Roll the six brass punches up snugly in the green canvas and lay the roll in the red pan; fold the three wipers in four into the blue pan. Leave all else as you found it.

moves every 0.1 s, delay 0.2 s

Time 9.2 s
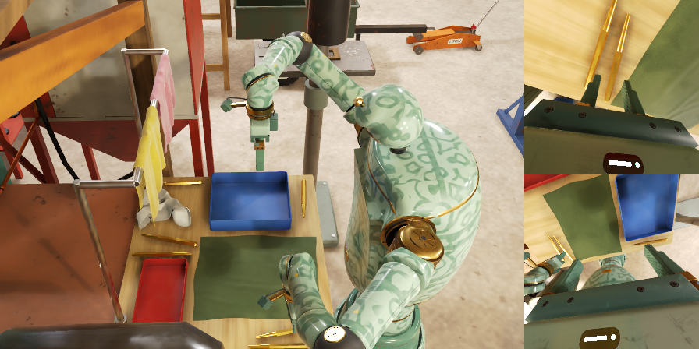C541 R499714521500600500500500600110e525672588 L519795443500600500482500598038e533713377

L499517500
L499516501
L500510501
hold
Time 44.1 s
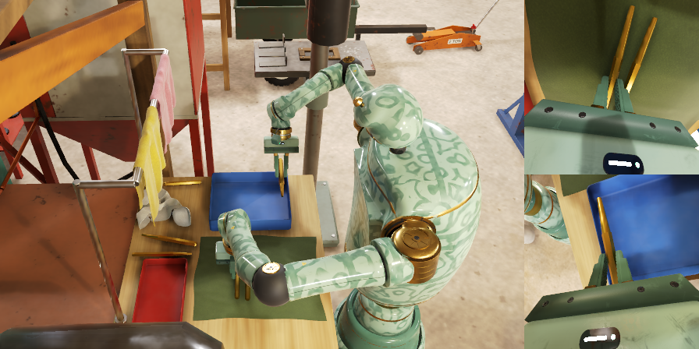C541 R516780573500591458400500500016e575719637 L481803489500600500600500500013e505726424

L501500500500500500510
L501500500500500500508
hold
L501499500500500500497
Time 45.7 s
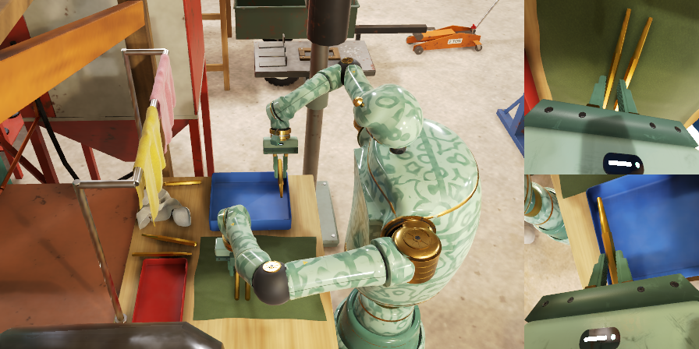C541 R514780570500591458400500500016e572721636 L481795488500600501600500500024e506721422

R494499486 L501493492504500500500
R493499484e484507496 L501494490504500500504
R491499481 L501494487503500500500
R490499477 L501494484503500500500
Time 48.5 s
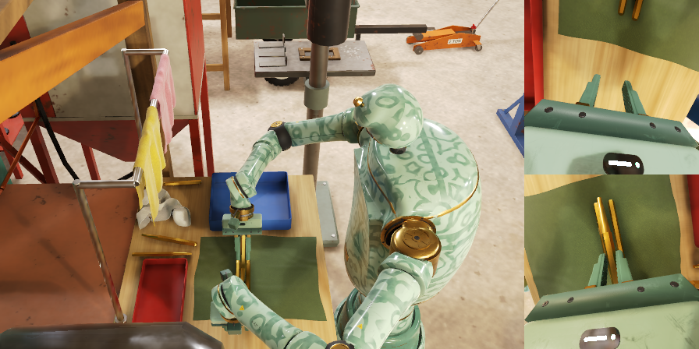C541 R485792494500591458400500500016e515749583 L482787438501597526600499500040e535721375

hold
hold
R501503501
R500508501
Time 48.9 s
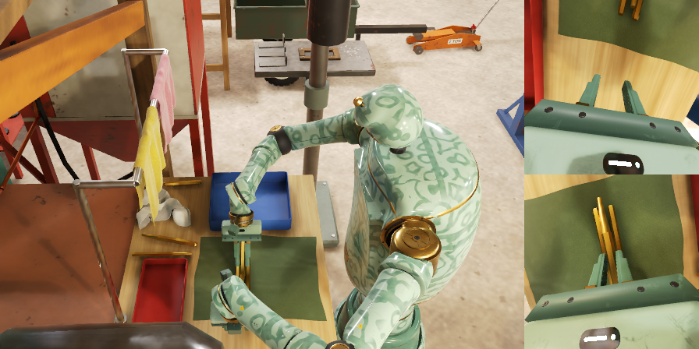C541 R485794493500590457400500500016e515750582 L482787438501597526600499500040e535721375

R500508501
R500506500
R500505500
R501504500
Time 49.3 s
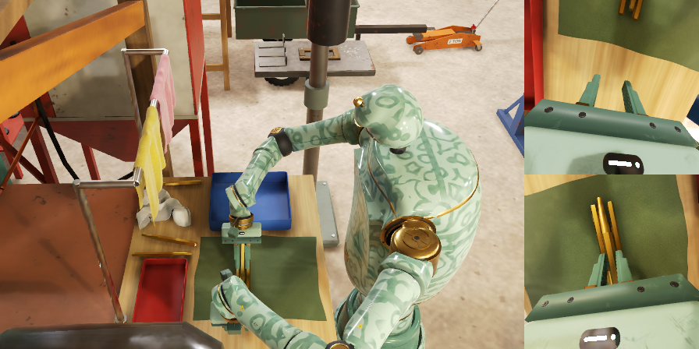C541 R485798493500591458400500500016e516752582 L482787438501597526600499500040e535721375

R501502500
hold
hold
R500500500500500500509
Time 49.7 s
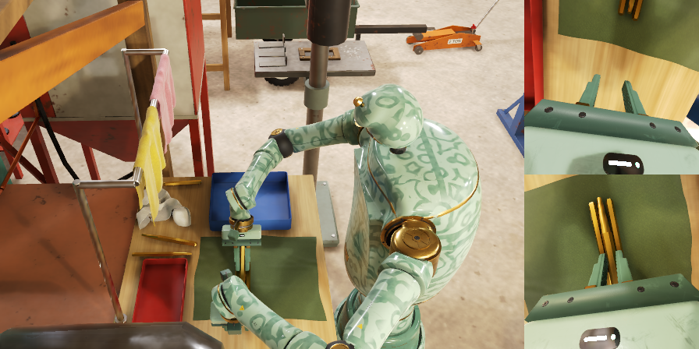C541 R485799493500590457400500500016e517752581 L482787438501597526600499500040e535721375

hold
R501500500500500500510
R501500500500500500508
hold
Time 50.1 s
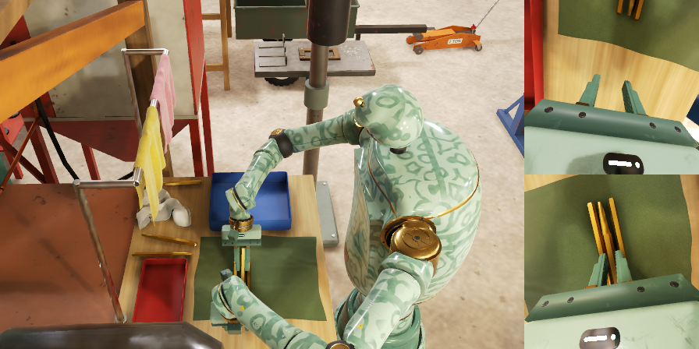C541 R485799493500590457400500500027e517752581 L482787438501597526600499500040e535721375

hold
hold
hold
R500491502500502500500
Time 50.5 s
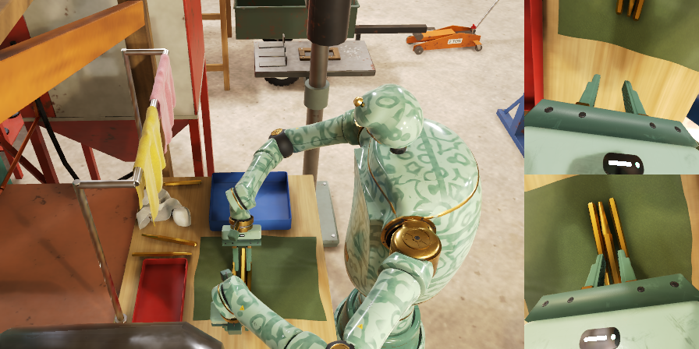C541 R485799493500590457400500500023e517752581 L482787438501597526600499500040e535721375

R499482503500504500503
R498481503500504500500
R497485504500505500500
R495489504500509500500
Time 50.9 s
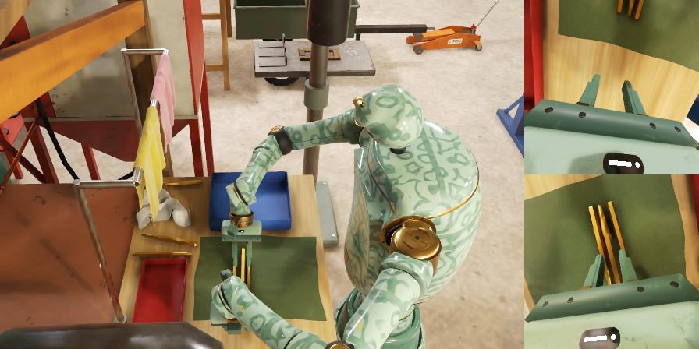C541 R484793494498590457400500505026e515749583 L482787438501597526600499500040e535721375

R494492505499513501500
R492493506499516501500
R490493506499516500500
R488494507500516500500
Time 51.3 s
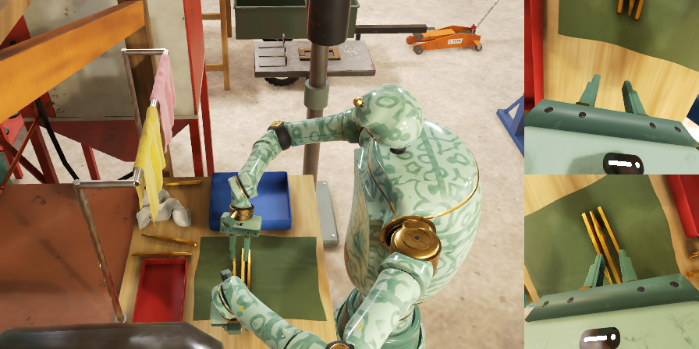C541 R481789496490590458403500523026e516747586 L482787438501597526600499500040e535721375

R487495508500516501500
R485495508499515501500
R484495508499515501500
R483496509499516501500
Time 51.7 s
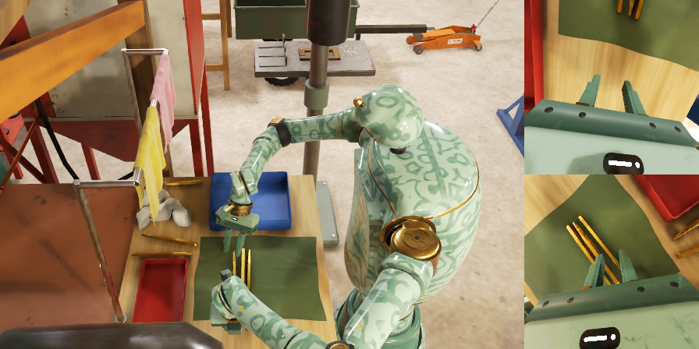C541 R474787500478589461413500549026e515745587 L482787438501597526600499500040e535721375

R483497509499516500503
R482497509500516500500
R482497510500516501500
R483497510499515501500
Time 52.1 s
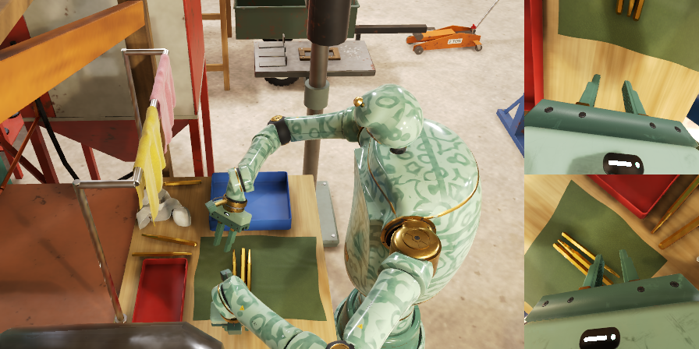C541 R467785503470589466425500567029e515744588 L482787438501597526600499500040e535721375

R482498510499515501500
R483499510500516501500
R484499509500516501500
R484499509500516501500
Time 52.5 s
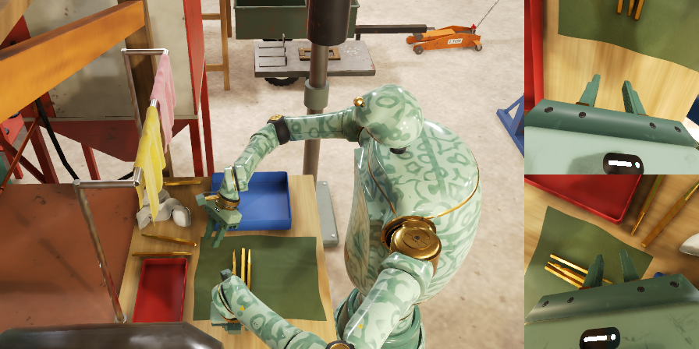C541 R459785508461588475446500584029e514743587 L482787438501597526600499500040e535721375

R484500510500516501500
R485501510500516501500
R485501510500516501503
R485502509500516501500
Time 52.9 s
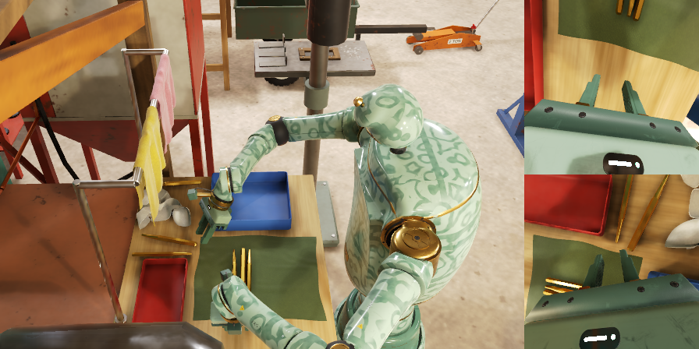C541 R452785512455588483465500594029e513742584 L482787438501597526600499500040e535721375

R484503510500516501500
R484503510500516501500
R484503510500515501500
R484504510500515502500
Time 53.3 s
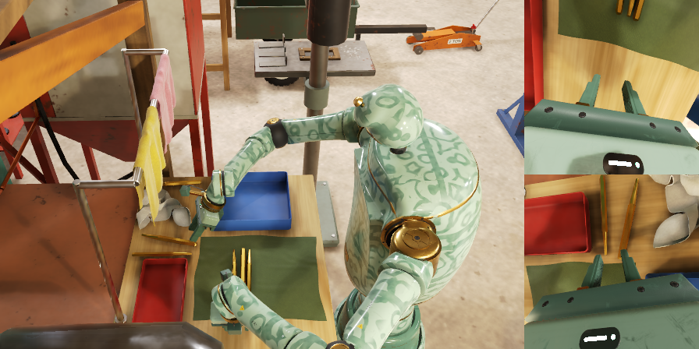C541 R445786517452588495490500599032e512742580 L482787438501597526600499500040e535721375

R484504510500516502500
R484505510500516501500
R485505509500515501500
R491502506501509501500
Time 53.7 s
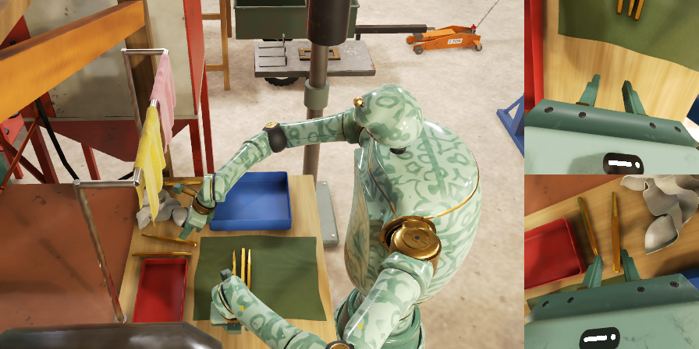C541 R438789521451587506514501599032e510742575 L482787438501597526600500500040e535721375

hold
R501499500500500500500
R501500500
R499502501
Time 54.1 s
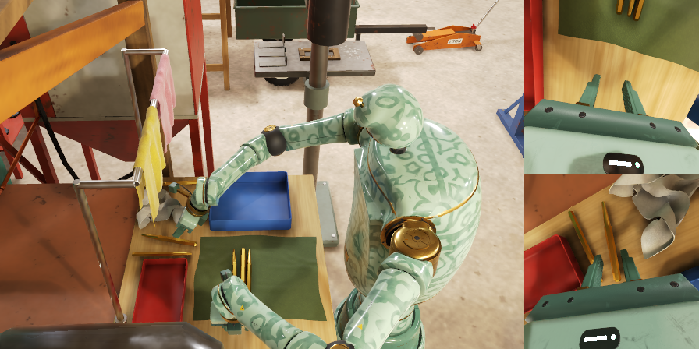C541 R435789523451586511522500598032e510742572 L482787438501597526600500500040e535721375

R492512503
R486522505500501500500
R485522506
R489518505
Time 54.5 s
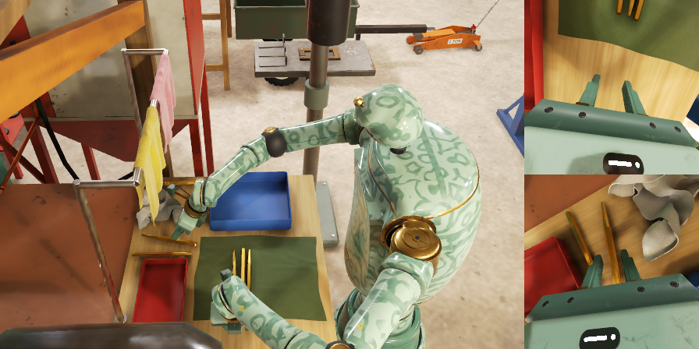C541 R432795524451587511523500597032e510744569 L482787438501597526600499500040e535721375

R494513503
R496509502
R498505500
R499503500
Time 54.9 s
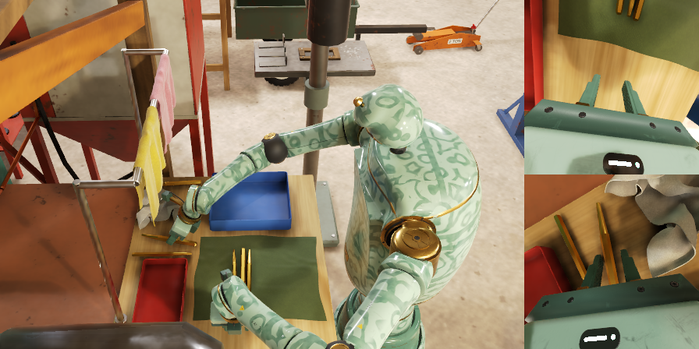C541 R428801526451587511523500597032e510746566 L482787438501597526600500500040e535721375

hold
hold
hold
R500500499500501500492
R500498498500501500483
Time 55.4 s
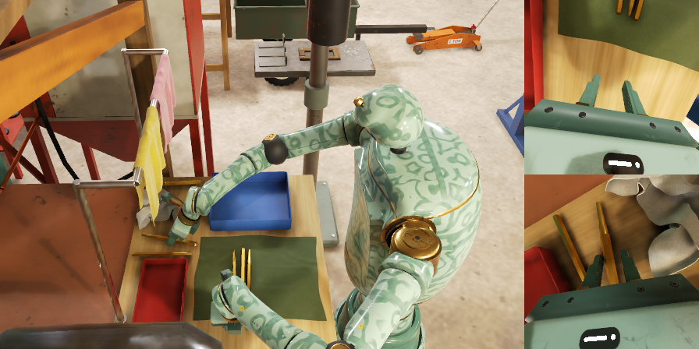C541 R428801525451587511523500597032e510746566 L482787438500597526600500500040e535721375

L500499500
hold
R500498500500500500491
hold
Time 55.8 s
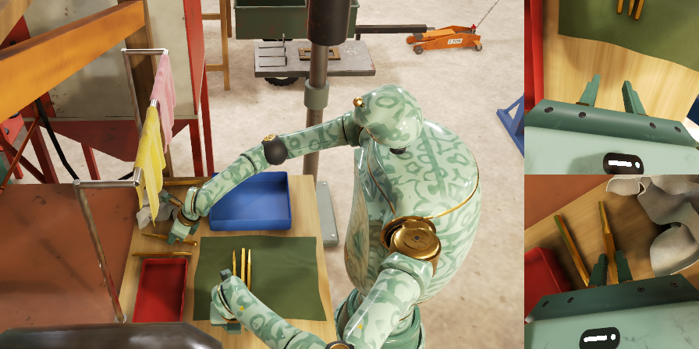C541 R428801525451587511523500597017e510746565 L482787438501597526600499500040e535721375

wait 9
R501498500
hold
R501498500
hold
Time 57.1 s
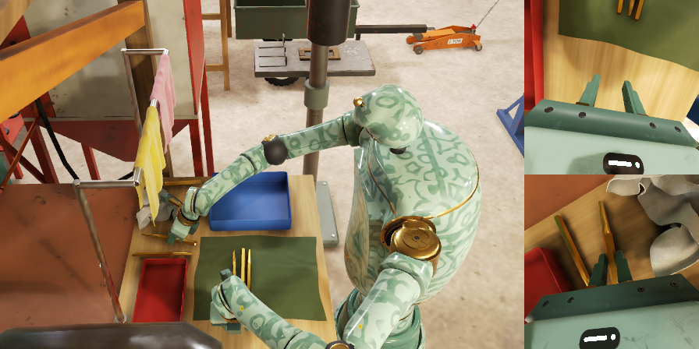C541 R428801525452587511523500597016e510746565 L482787438501597526600499500040e535721375

hold
R503491500
R505485499e498492508
R506483499
R507483498
R507486498
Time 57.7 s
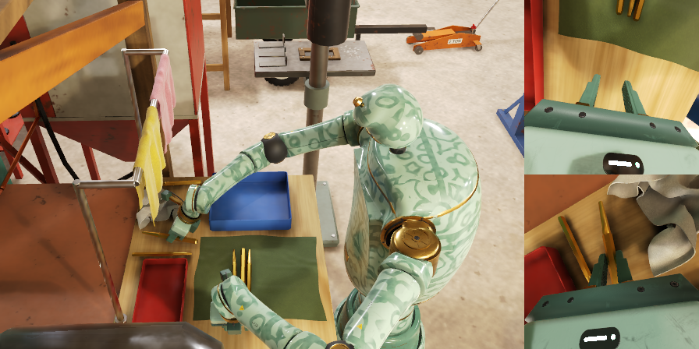C541 R429796524451587511523500597016e509743567 L482787438501597526600499500040e535721375

R507488498500499501500
R508490496500494500500
R509491495500489500500
R511492494500487500500
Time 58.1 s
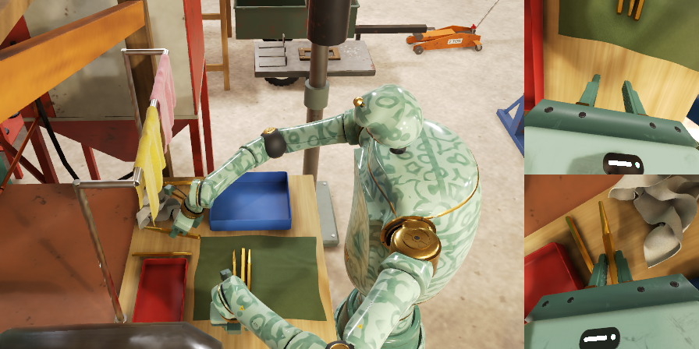C541 R432792523451586510521500598016e509742571 L482787438501597526600499500040e535721375

R512493493500486500500
R513493492500486500500
R514493492500487500500
R515493491500487500500
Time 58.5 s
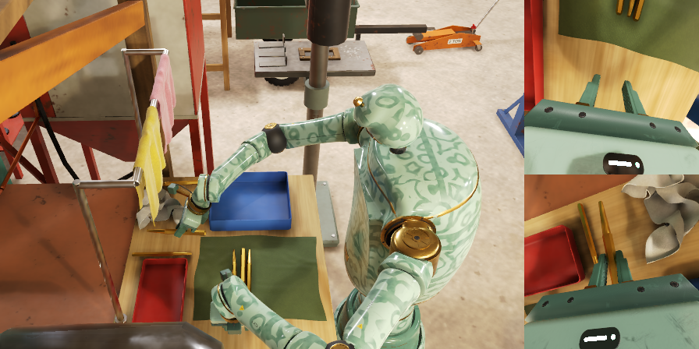C541 R437788520450586499498500600016e511742577 L482787438501597526600499500040e535721375

R515494490500486500500
R515495490500486499500
R516495491500487499500
R517495490499487500500
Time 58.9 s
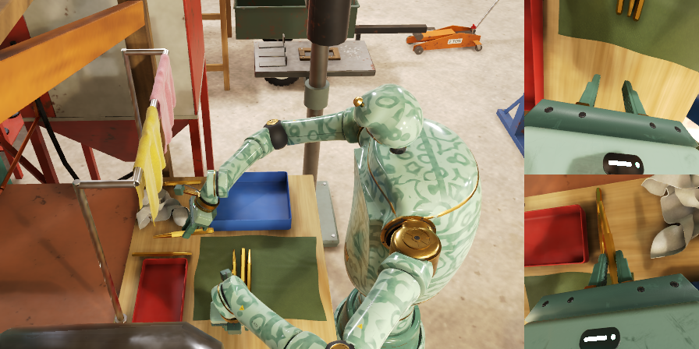C541 R444786516451587489477500597016e512742581 L482787438501597526600499500040e535721375

R516495490499487500500
R516496490500486500500
R516497490500486500500
R515498491500487500500
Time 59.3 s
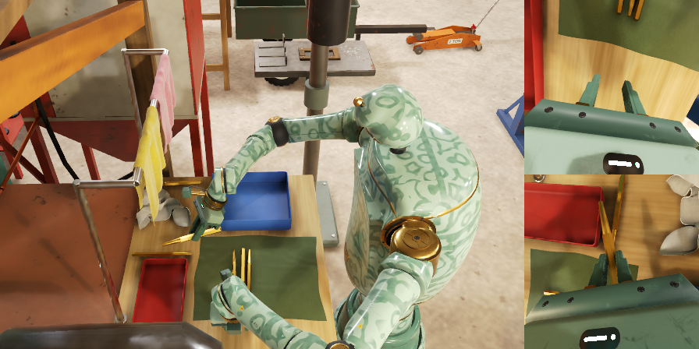C541 R450785512454586480460500592016e513743585 L482787438501597526600499500040e535721375

R514498491500487500500
R514498491500486500500
R514498492500486500500
R514499492500487500500
